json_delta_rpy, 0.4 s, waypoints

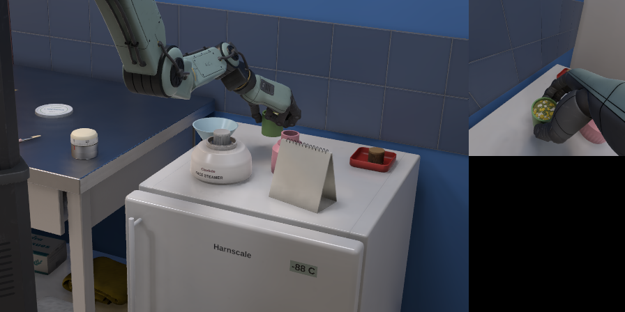R 684 409 92, 31 45 -84, 83 -56 0, 49, tips 20 21 149, 31 89 150, 8 90 150, -13 51 67. Base. Camera -297 -1174 731, 45 81 -37, 88 -47 3

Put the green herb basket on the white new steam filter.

{"arm": {"position": {"x": -130.7, "y": -56.8, "z": 73.4}, "rotation": {"roll": -0.8, "pitch": 0.6, "yaw": 2.9}, "grip": 0.30, "thumb": {"thumb_x": 1.0, "thumb_y": 16.1, "thumb_z": -2.2}, "index": {"index_x": -1.0, "index_y": -8.5, "index_z": -1.2}, "middle": {"middle_x": -0.2, "middle_y": -7.4, "middle_z": -1.4}, "ring": {"ring_x": 0.1, "ring_y": -0.8, "ring_z": 0.6}}}
